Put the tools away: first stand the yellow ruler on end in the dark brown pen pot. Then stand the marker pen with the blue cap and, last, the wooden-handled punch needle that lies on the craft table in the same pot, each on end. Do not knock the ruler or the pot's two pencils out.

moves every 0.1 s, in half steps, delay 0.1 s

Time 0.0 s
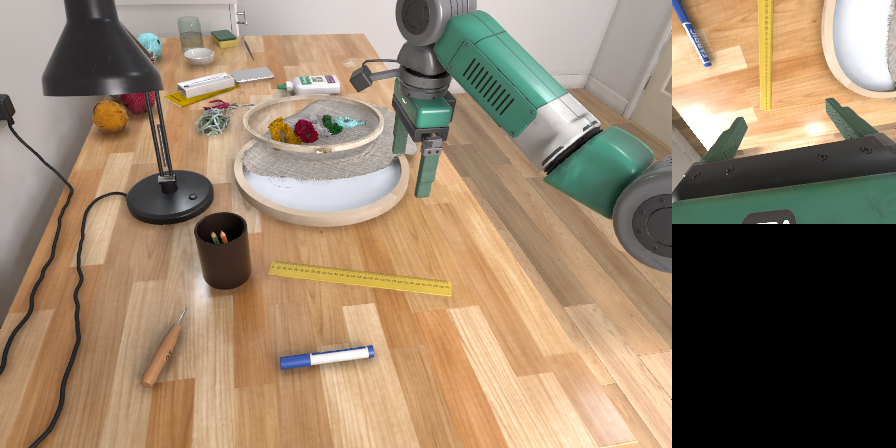C540 R533604401500600500483500599110e588572340

hold
R500506500
R500520500e500518500
R500536500e500536500
R500548500e500546500
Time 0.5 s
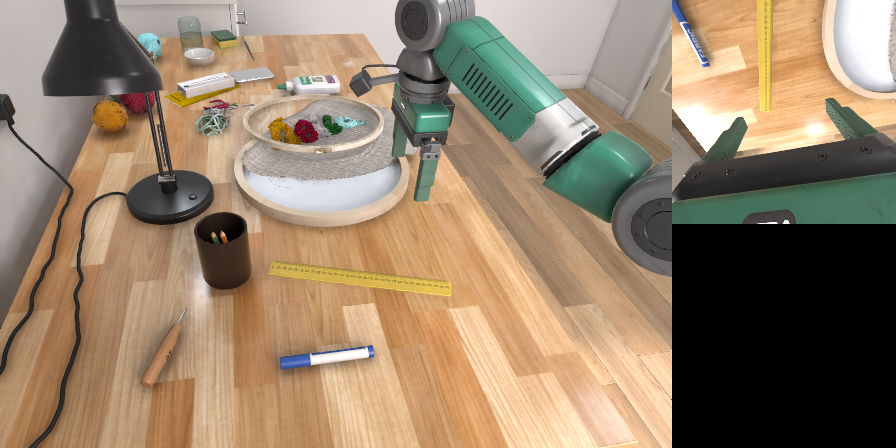C540 R533607401500600500483500599110e588573340

R500550500e501544498
R500548500e501544498
R500538500e500542500
R500522500e498536503
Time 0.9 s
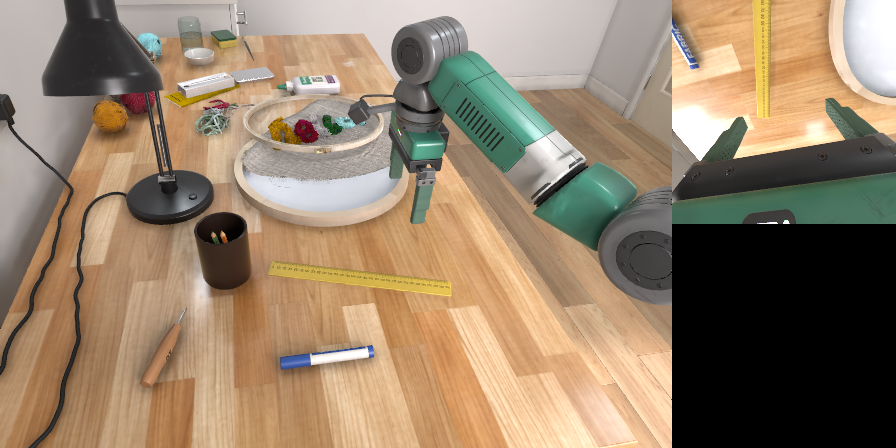C540 R533617401500600500483500599110e588582340

hold
hold
hold
R500502500
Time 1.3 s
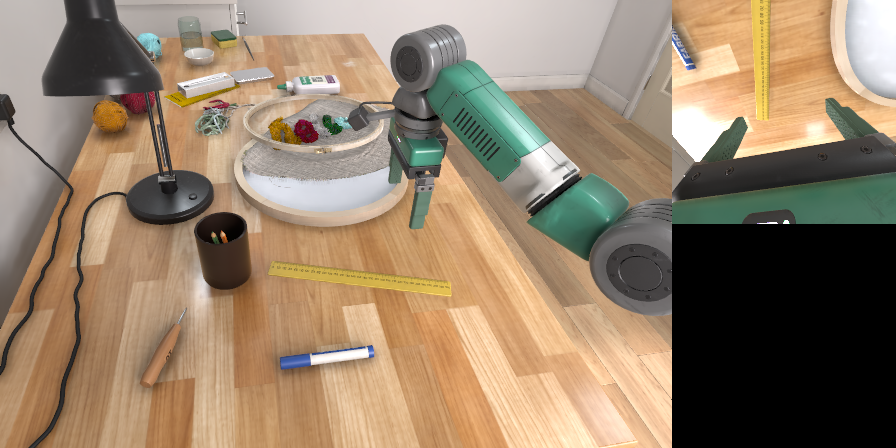C540 R533618401500600500483500599110e588587340

hold
R497504498500500500460
R486522492500502500460
R473544483500502500460
R458564477500506500472
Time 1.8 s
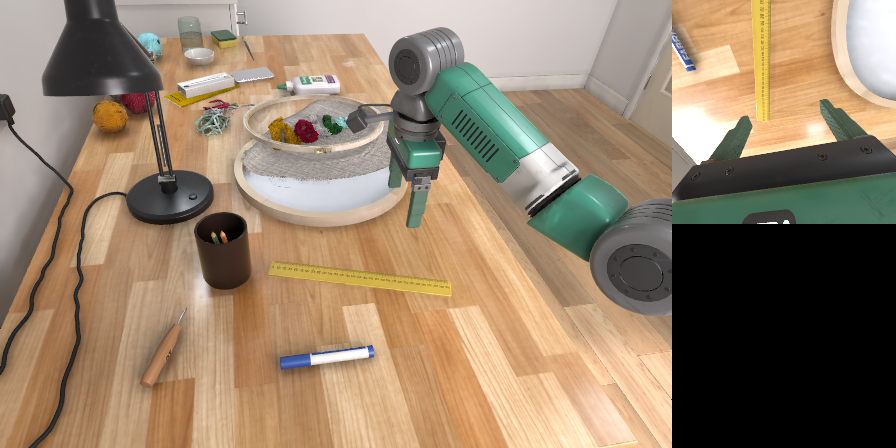C540 R532620401500600500483500599085e588587340

R447576472500510500500
R442584469500518500500
R444582468502524501500
R454570472502528501500
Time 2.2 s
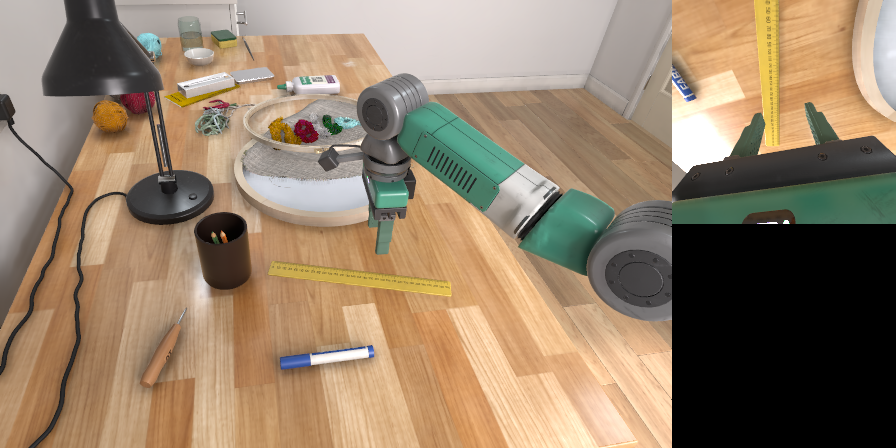C540 R522635395501600500491501600057e585586338

R466552479501528503500
R477530491501522503500
R489516495499516502500
R495508497500508500500
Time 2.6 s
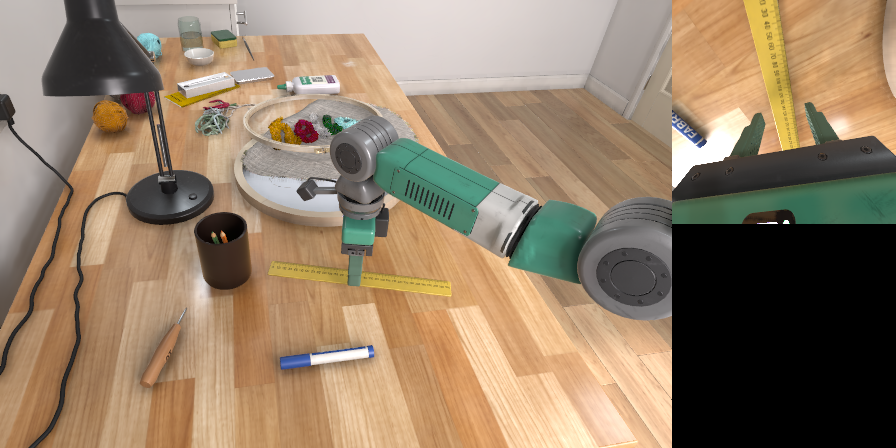C540 R514647391500600500509500600057e581585337

hold
hold
hold
R500502500
R500506500
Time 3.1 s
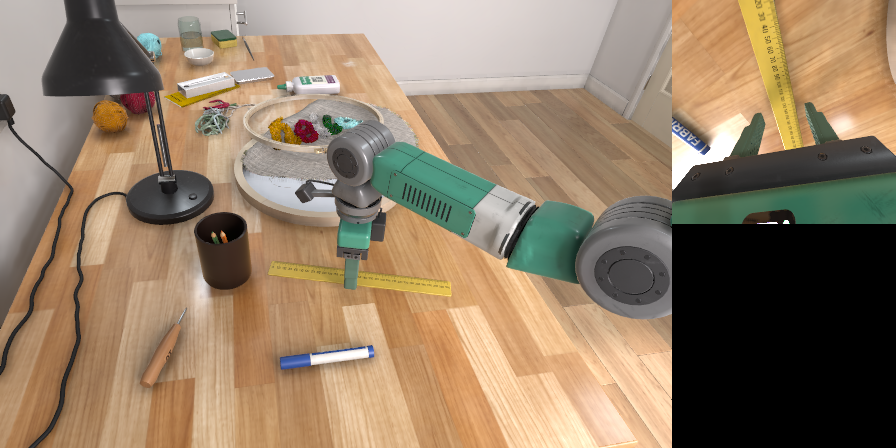C540 R513648391500600500513500599057e581584337

R499510502
R499512502
R500512500
R500512500
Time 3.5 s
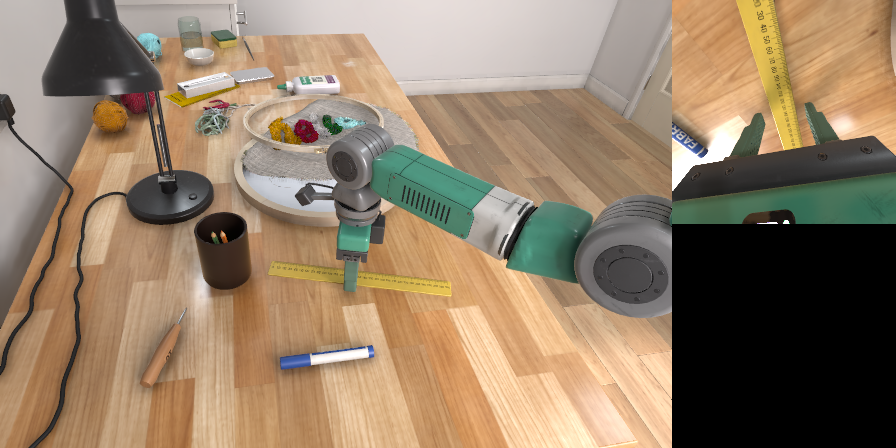C540 R513650391500600500513500599057e580584337

R500512500
R500512500
R500500500
hold
hold
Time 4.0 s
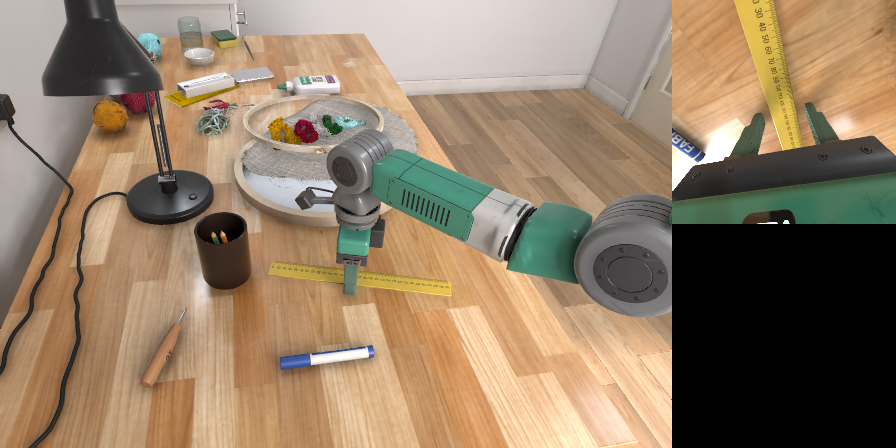C540 R513651391500600500513500599057e581584337

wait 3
R500500500500500500460
R500500500499502502460
R500500500499502502460
R500500500500500500490
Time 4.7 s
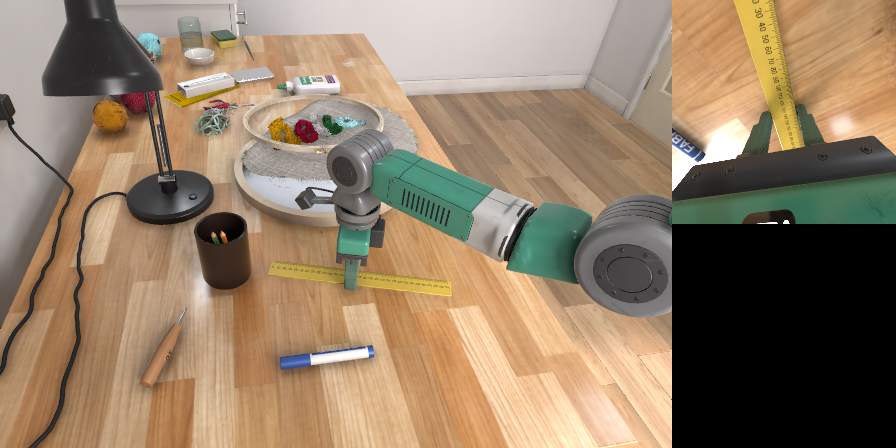C540 R513651391500600500513500599033e581584337

R500500500500500500490
R500500500502500501490
hold
hold
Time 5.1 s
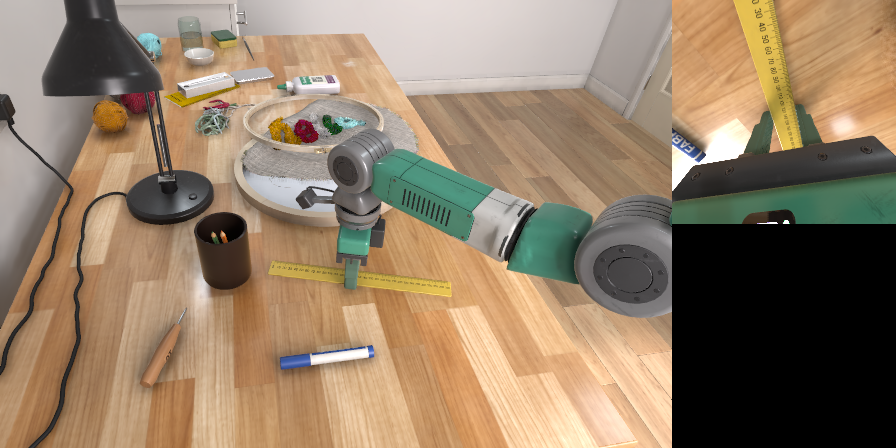C540 R513651391500600500513500599033e581584337

hold
hold
hold
R500472500499500502500
R500444500500498507500
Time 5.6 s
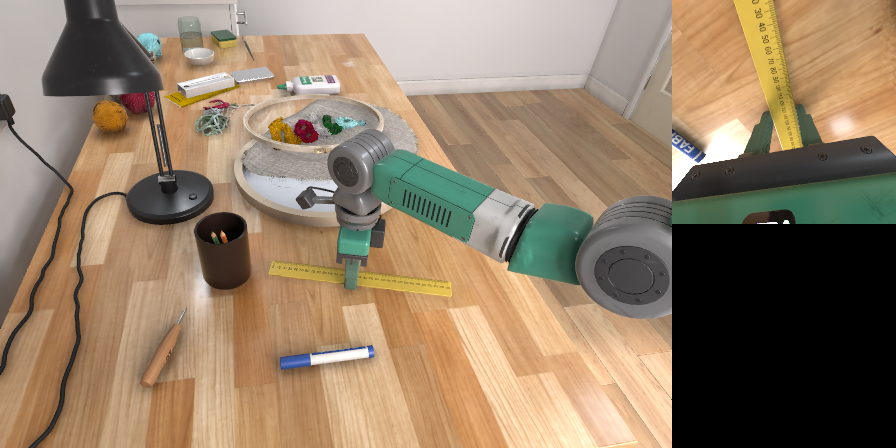C540 R513651391500600500513500599033e581584337

R498436499502494520500
R497444498503492530500
R497446498501492536500
R492446498502492539500
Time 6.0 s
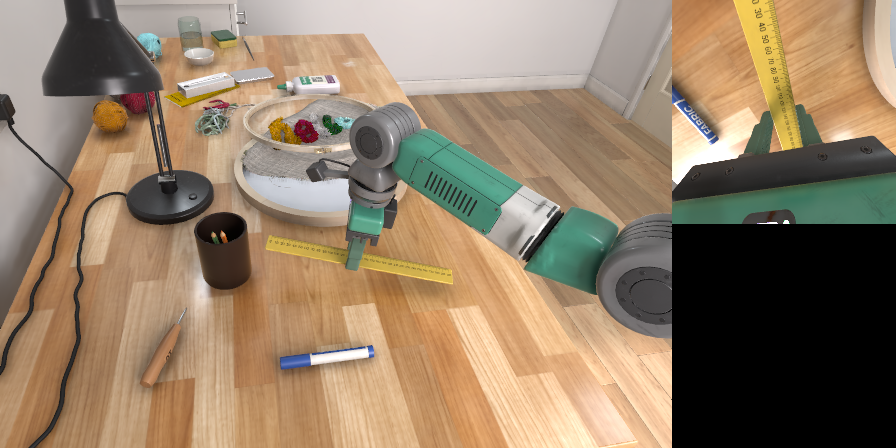C540 R513638391484599502509500600033e586588334

R488446497501490540500
R483446497501490540500
R477444495501490540500
R473442495499492539500
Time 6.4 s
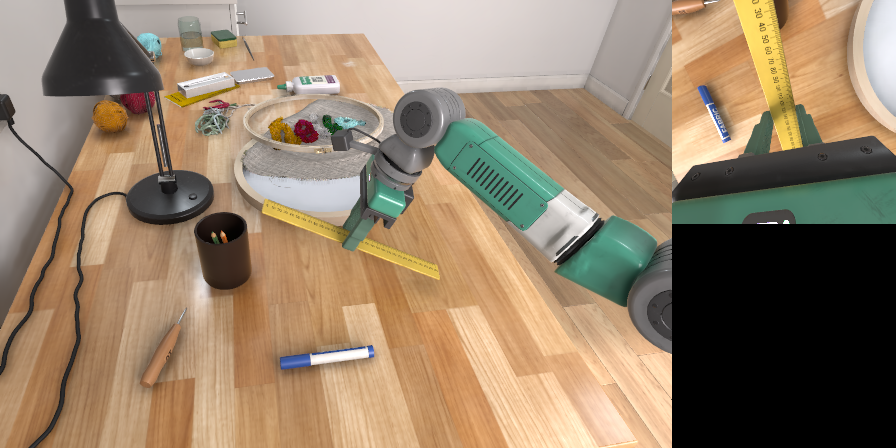C540 R510627390457590501503500600033e595592331

R467440496498492541500
R464438497498490541500
R460438497498490541500
R452436499497490540500
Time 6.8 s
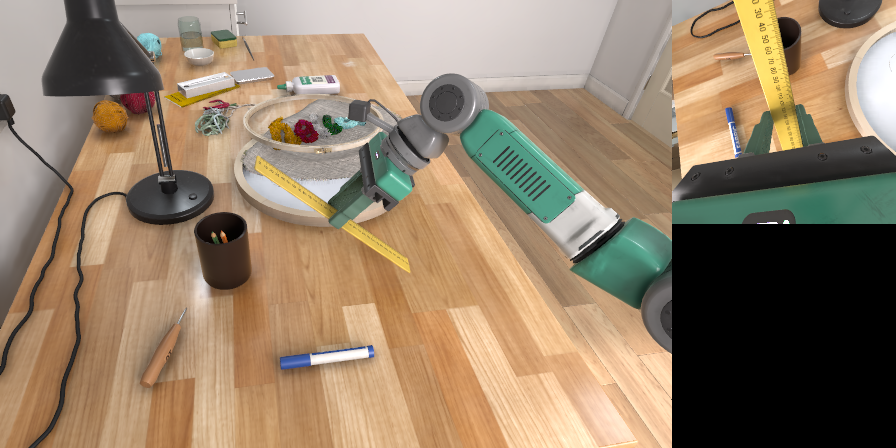C540 R503614389433574497496500600033e599593330

R443434498497492540500
R436434498495492539500
R430436500495490539500
R422432502495490539500
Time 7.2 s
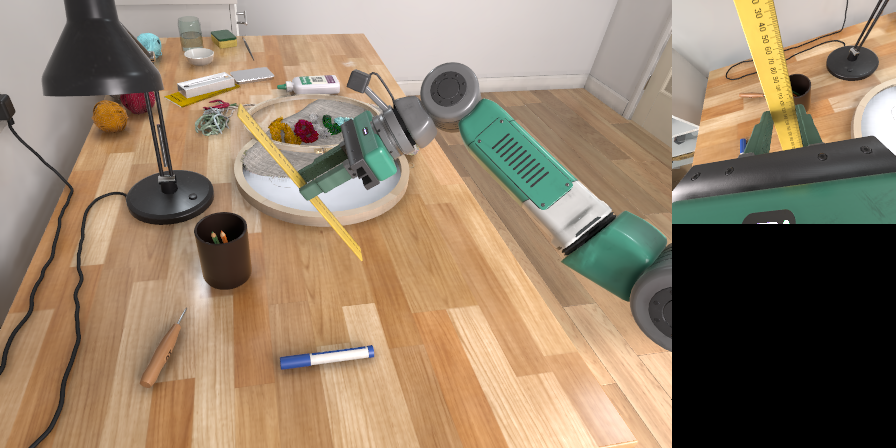C540 R491601389415552491489501599033e597592331

R412432503495492539500
R406432501493492538500
R400434502493492538500
R399440504493492535500
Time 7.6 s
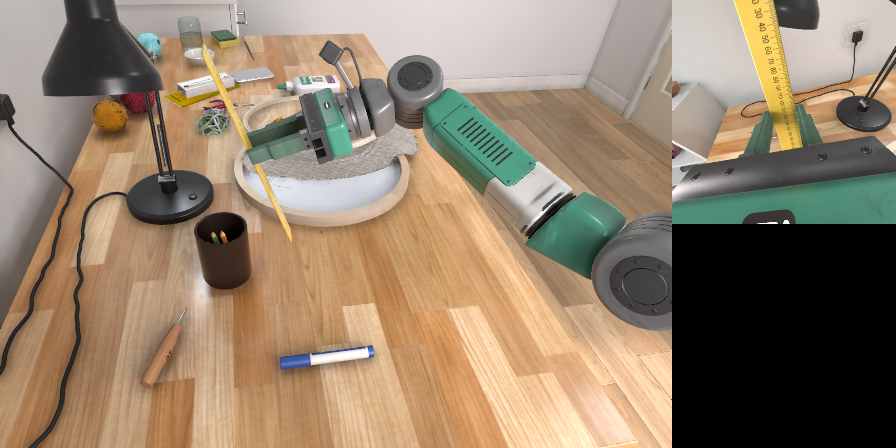C540 R472586390405527483482500598033e586588335

R406452504493494531500
R421466503493494526500
R454494502495496520500
R486518503498498515500
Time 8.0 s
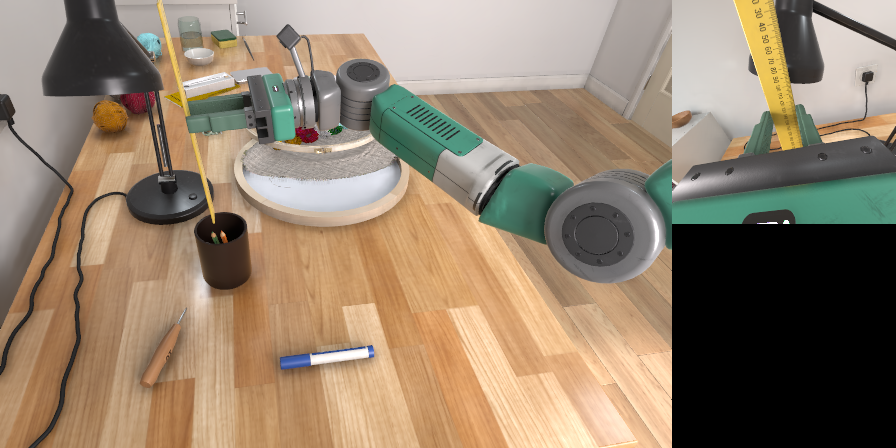C540 R454577391403504477477501597033e573578341

R503524502
hold
hold
hold
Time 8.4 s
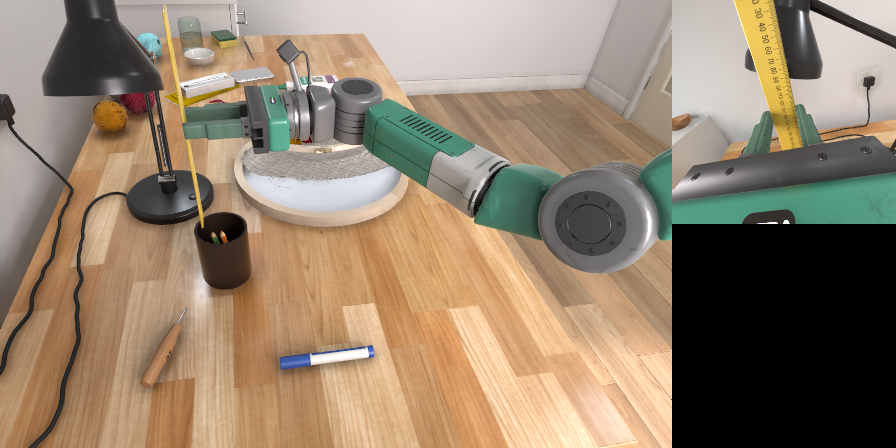C540 R454580391403500477477500597033e571576343

R499524497
R499550497500498500500
R501566498
R500568500
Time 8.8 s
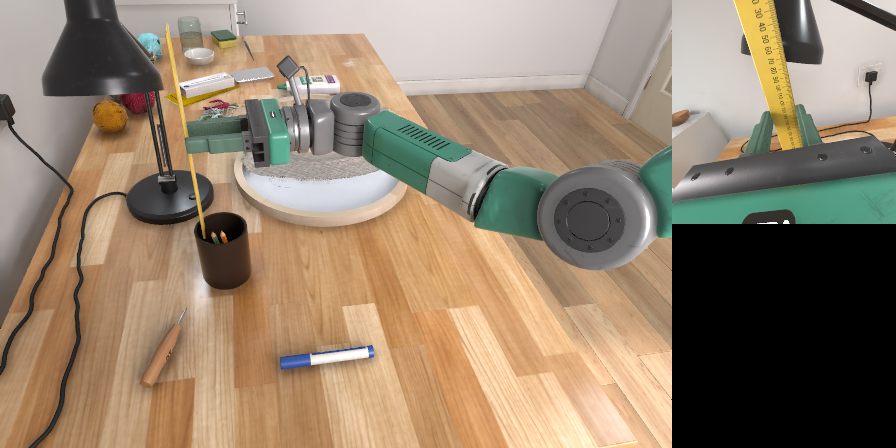C540 R454587391403499476476500597033e571576343

R500570500
R500570500
R497560498500500496500
R494552499501500494500
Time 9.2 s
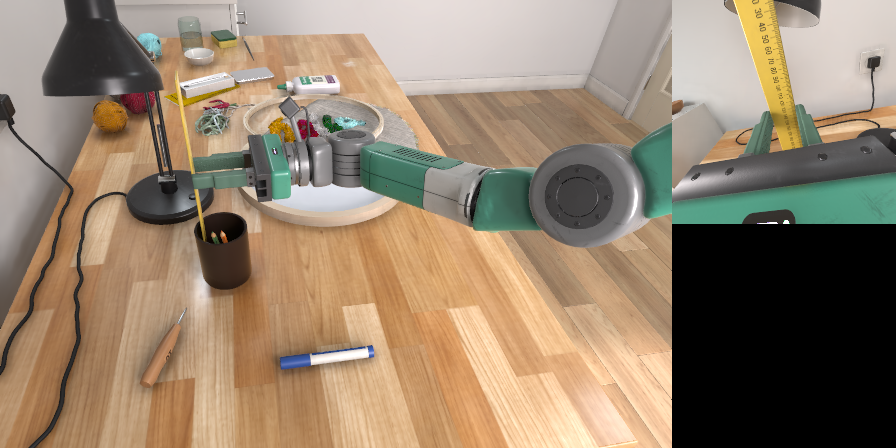C540 R453601391403499476476500597033e569573347

R492536498502500492500
R492522498501500494500
hold
R498504499501500498500
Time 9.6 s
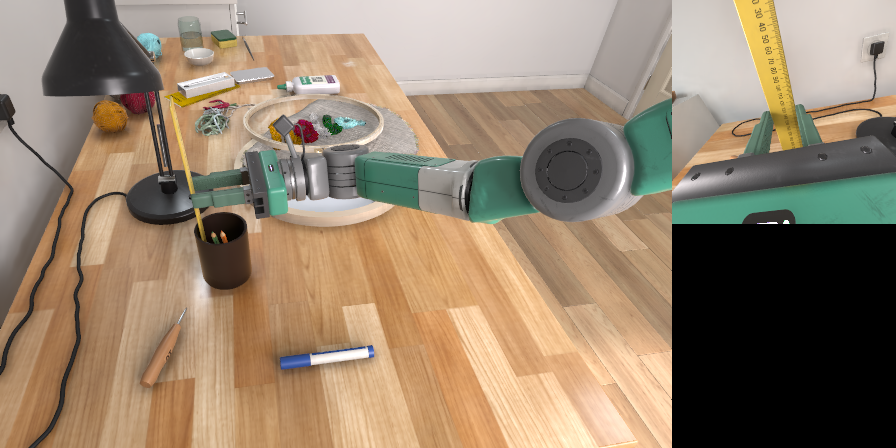C540 R452608390403504476476500597033e567569351

hold
R500500500
hold
R500500500500500500510
R500500500500500500509
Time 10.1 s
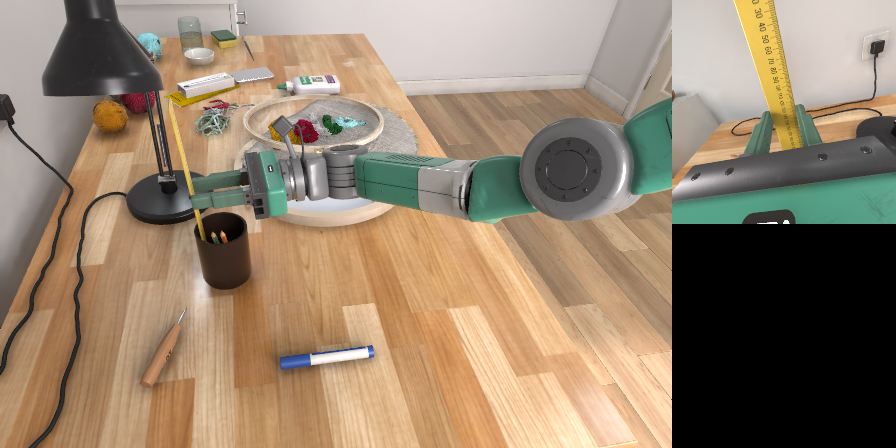C540 R452608390403504476476500597033e567569352

hold
hold
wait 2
R521494508
R544488513499500497500
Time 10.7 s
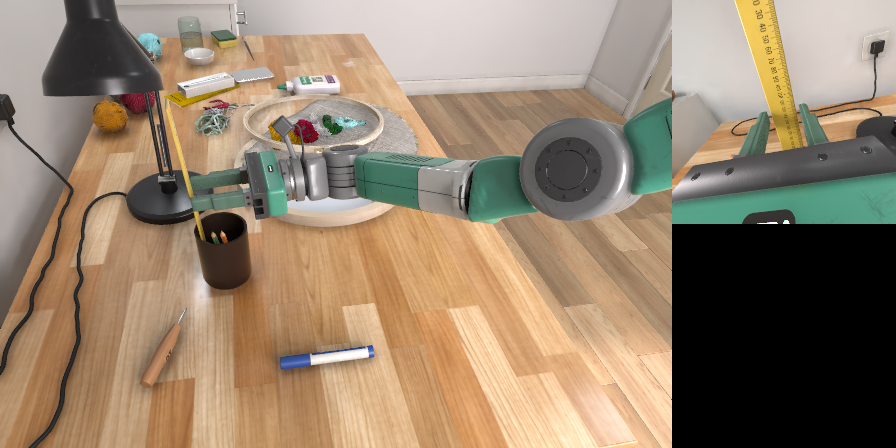C540 R452608390403504476476500597042e567569352

R557492507502500489500
R551494496504500482500
R537502485507500474500
R525512478508502467497
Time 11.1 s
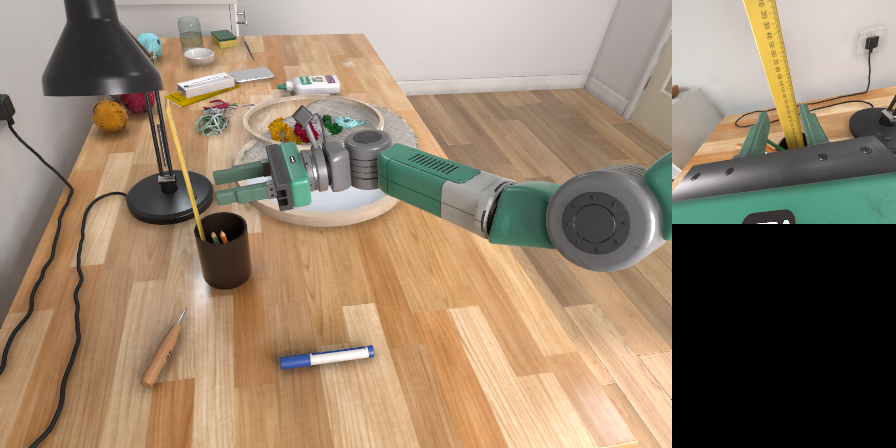C540 R462606391404512476476500597042e576579344

R516518474510502464500
R517520473511502462500
R517522473510500461500
R519524469508500463500
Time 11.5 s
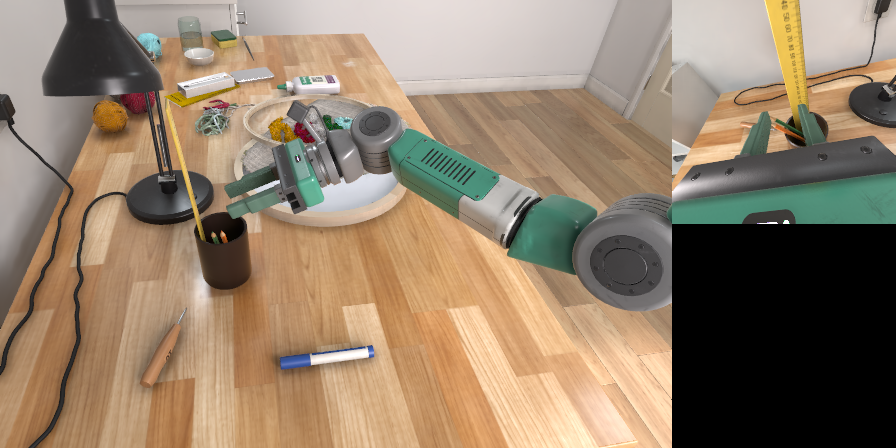C540 R466610386410537479478500597039e582585338

R519526469508502463500
R523526467510502461500
R523526467510502461500
R523528467510500461500
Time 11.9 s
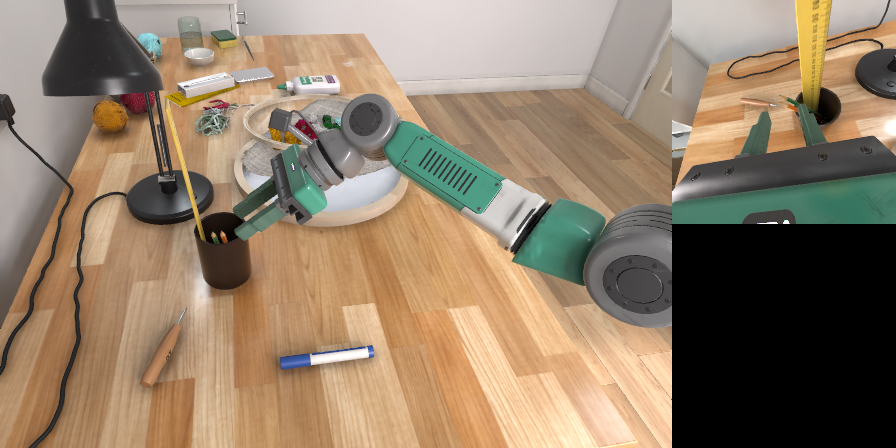C540 R470615380423561483479500598039e583586335

R525530463508500463500
R524530465507502462500
R526532462507502462500
R524532461510500461500
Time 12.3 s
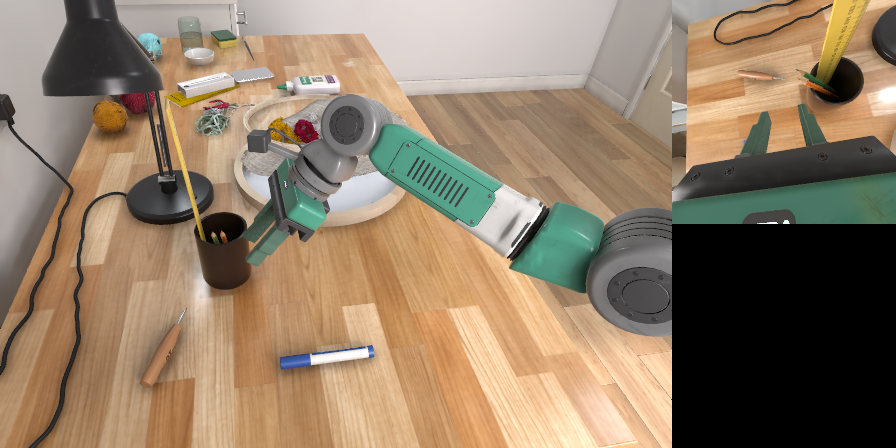C540 R476621372442581488480500598039e581586333

R527534460510500461500
R528534458508502460500
R530536458507502462500
R530538458507502462500
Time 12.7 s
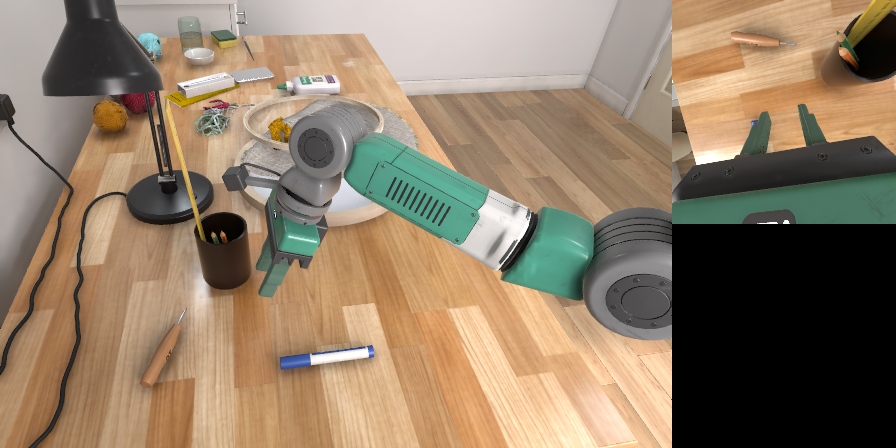C540 R481628364467594493481500598039e578584331

R529538457507500462500
R527536456508500463500
R527532460506502466500
R524528465506502471500
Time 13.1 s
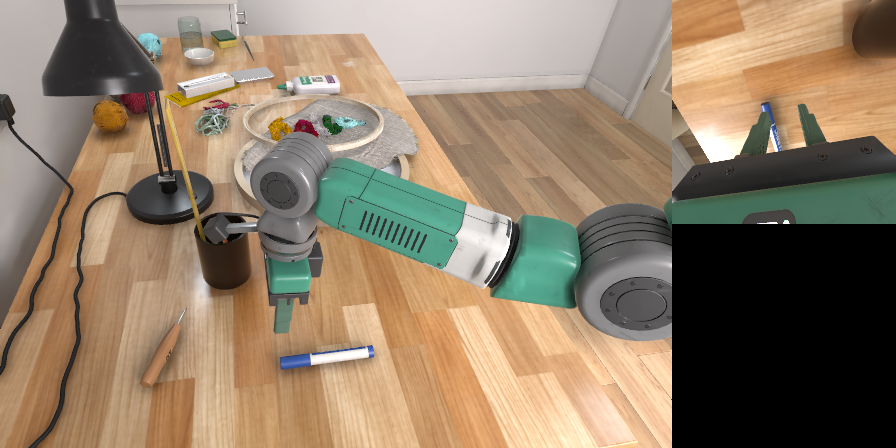C540 R487636355493600499481500598039e573582328

R519524472505500477500
R516520474503500480500
R511512486
R503504495500500496500
